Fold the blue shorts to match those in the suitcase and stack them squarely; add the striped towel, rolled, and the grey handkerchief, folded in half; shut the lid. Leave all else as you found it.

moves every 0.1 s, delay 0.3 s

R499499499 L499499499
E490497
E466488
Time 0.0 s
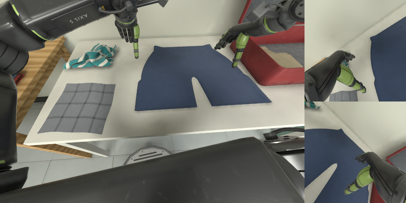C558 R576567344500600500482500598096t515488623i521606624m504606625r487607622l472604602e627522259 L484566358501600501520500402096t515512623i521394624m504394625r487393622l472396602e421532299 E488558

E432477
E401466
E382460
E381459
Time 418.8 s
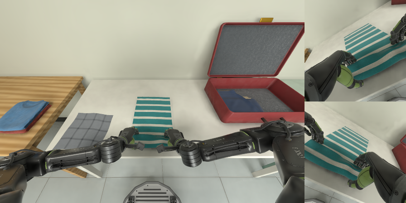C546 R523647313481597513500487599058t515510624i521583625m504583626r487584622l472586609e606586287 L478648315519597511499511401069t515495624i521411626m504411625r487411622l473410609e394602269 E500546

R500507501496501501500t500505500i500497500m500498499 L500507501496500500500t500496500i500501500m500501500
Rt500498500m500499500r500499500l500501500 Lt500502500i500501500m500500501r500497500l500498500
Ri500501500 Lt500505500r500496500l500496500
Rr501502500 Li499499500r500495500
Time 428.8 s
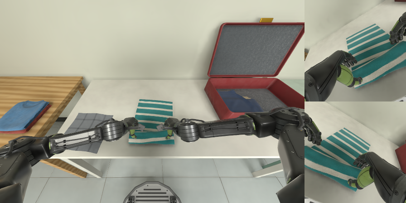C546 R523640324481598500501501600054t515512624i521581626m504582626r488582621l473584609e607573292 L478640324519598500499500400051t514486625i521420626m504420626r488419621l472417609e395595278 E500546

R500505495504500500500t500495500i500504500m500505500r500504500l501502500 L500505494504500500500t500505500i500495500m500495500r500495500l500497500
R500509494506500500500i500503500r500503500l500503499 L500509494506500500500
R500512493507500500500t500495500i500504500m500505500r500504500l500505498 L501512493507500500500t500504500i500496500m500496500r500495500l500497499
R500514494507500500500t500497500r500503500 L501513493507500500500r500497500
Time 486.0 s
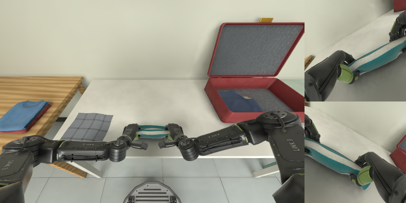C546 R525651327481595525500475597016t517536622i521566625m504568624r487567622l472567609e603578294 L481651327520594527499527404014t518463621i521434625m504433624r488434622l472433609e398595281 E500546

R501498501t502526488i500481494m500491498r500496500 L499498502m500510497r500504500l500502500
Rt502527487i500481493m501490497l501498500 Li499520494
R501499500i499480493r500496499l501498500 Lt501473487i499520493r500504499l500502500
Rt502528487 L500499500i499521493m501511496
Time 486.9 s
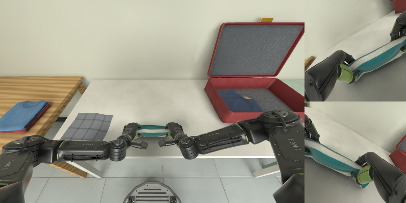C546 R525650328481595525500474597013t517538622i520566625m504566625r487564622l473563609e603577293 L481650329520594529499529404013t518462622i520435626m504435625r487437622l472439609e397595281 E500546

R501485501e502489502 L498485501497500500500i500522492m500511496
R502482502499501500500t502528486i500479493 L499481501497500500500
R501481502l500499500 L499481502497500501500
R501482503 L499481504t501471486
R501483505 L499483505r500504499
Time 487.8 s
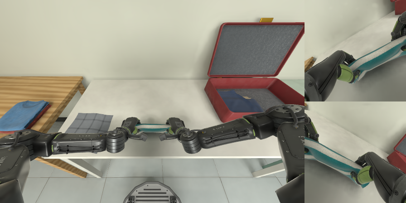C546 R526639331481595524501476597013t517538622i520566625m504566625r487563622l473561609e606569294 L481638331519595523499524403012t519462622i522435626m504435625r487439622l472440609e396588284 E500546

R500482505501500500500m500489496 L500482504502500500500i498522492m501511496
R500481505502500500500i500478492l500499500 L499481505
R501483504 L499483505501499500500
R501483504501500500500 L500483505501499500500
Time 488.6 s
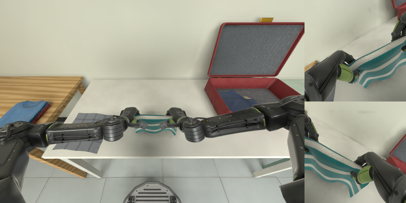C546 R526624336481595526501473596012t518538623i523565626m504565625r487562622l473560609e608560294 L481624336519595526499527404012t518462623i522435626m504436625r487439622l472440609e396581288 E500546

L500499499
hold
hold
hold
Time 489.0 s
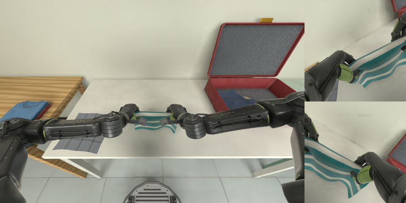C546 R526621337481594528501472596012t518538623i523565626m504565625r487562622l473560609e608558294 L481621337519594527499527404012t519462623i521435626m504436625r487439622l472440609e395580288 E500546

hold
hold
hold
R500492501501500500500 L500492501502500500500
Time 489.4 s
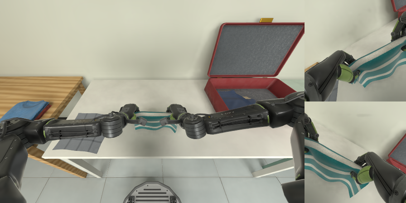C546 R526621337481594528501472596012t518538623i523565626m504565625r487562622l473560609e608558294 L481621337519594527499527404012t519462623i521435626m504436625r487439622l472440609e395580288 E500546

R500483504502500500500 L500483504503500500500
R500474507504500500500 L500474507504500500500
R500468508505500500500 L500468509505500500500
R500465509506500500500e501483498 L500465509506500500500
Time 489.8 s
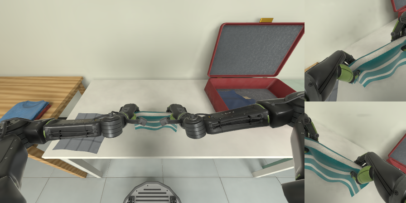C546 R526620337481594528501472596012t518538623i523565626m504565625r487562622l473560609e608558294 L481620337519594528499528404012t519462622i521435626m504436625r487439622l472440609e395580288 E500546

R500465510506500500500e501481498 L500465509506500500500
R500465510506500500500e502482497 L500465510506500500500
R500465510506500500500e500484497 L500465510506500500500t501471486r500504499
R500465509506500500500e501485497 L500465510506499500500e500483506
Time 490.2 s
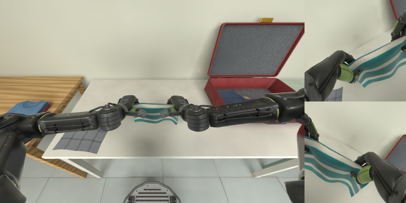C546 R526606342481592535501464593012t518538622i523565626m504565625r487562622l473560609e609549293 L481605342519592535499536407012t519462622i521434626m504435626r487439622l472440609e395574291 E500546

R500466509505500500500e502485496 L500466509506499500500i499523492
R500472507504500500500 L500472507505500500500
R500480505504500500500 L500480505503500500500m501512495
R500489502 L499488502l500501500
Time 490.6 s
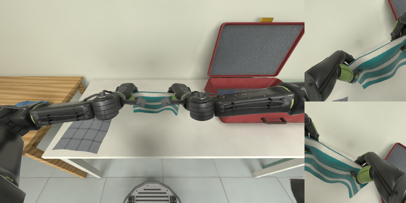C546 R526591347481588543501457590012t518538622i523565626m504566626r487562622l473560609e610542291 L481590347519588543499544410012t519461622i521434626m504435626r487439623l472440609e396567293 E500546

R500496500 L500496500501500500500
L500499499t500472486
hold
Lt500473487
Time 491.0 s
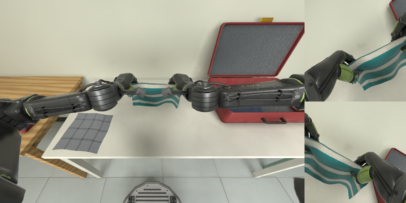C546 R526583349481587546501453588012t518539622i523566626m504566626r487562622l473560609e610540290 L481583349519587546499547412012t519461622i522434626m504435626r487439623l472441609e396564294 E500546

B501498500
B501493500
B502488499
B503483499
B504477498
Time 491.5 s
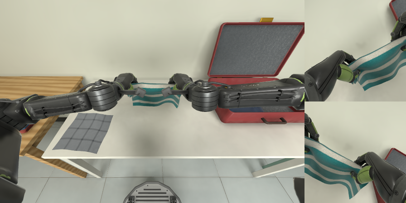C546 R526583349481587546501453588012t518539622i523566626m504566626r487562622l473560609e611540290 L481583349519587546499547412012t519461622i522434626m504435626r487439623l472441609e397564294 E500546

B505472498
B506467498
B506463498
B507459498
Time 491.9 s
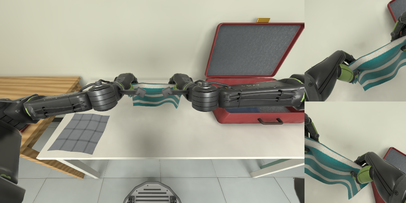C546 R526583349481587546501453588012t518539622i523566626m504566626r487562622l473560609e611540290 L481583349520587546499547412012t519461622i522434626m504435626r487439623l472441609e397564294 E500546

B508455497
B508451497
B509447497
B510444497
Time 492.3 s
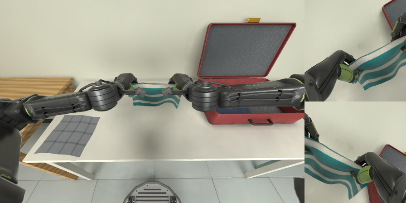C546 R526583349481587546501453588012t518539622i523566626m504566626r487562622l473560609e613540291 L481583349519587546499547412012t519461622i522434626m504435626r487439623l472441609e400564295 E500546

B510441496
B510439496
B511436496
B511435496
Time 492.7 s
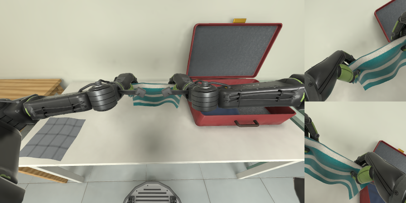C546 R526583349481587546501453588012t518539622i523566626m504566626r487562622l473560609e614540291 L481583349519587546499547412012t520461622i522434626m504435626r487440623l472441609e400564295 E500546

B511433496
B512432496
B512431496
B512431495
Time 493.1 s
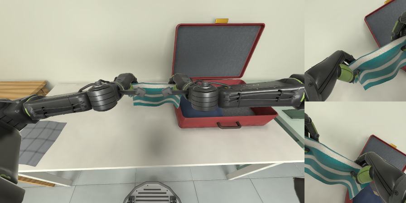C546 R526583349481587546501453588012t518539622i523566626m504566626r487562622l473560609e614540291 L481583349519587546499547412012t520461622i522434626m504435626r487440623l472441609e400564294 E500546

B511431495
B511432496
B511433496
B511435496
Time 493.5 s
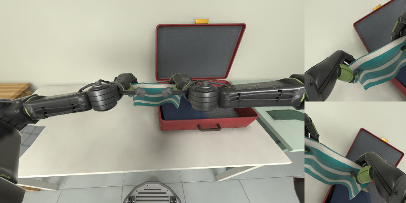C546 R526583349481587546501453588012t518539622i523566626m504566626r487562622l473560609e610540290 L481583349519587546499547412012t520461622i522434626m504435626r487440623l472441609e396564294 E500546

B511437496
B511438496
B510441497
B510444497
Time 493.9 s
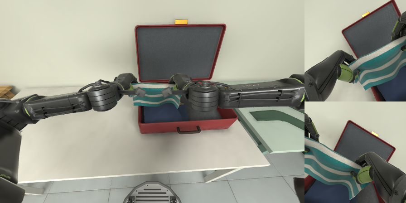C546 R526583349481587546501453588012t518539622i523566626m504566626r487562622l473560609e609540290 L481583349519587546499547412012t520461622i522434626m504435626r487440623l472441609e396564294 E500546

Li498522492 B509448497
B508451497
B507455497
B507459497
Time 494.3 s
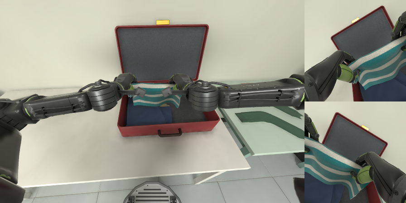C546 R526583349481587546501453588012t518539622i523566626m504566626r487562622l473560609e609540290 L481583349519587546499547412012t520461622i522434626m504435626r487440622l472441609e396564294 E500546

B507464498
B506469498
B504473498
B503478499
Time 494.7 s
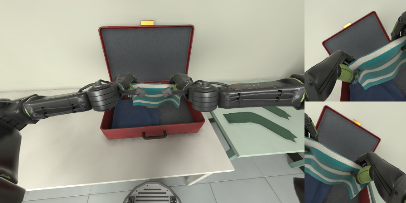C546 R526583349481587546501453588012t518539622i523566626m504566626r487562622l473560609e609540290 L481583349519587546499547412012t520461622i522434626m504435626r487440622l472441609e396564294 E500546

B503483499
B502488499
B501494500
hold
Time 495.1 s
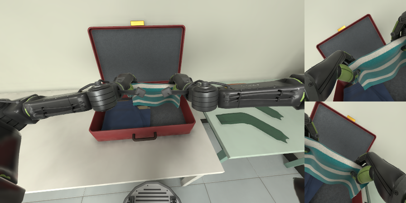C546 R525583349481587546501453588012t518539622i523566626m504566626r487562622l473560609e610540290 L481583349519587546499547412012t520461622i522434626m504435626r487440622l472441609e396564294 E500546

hold
hold
hold
hold
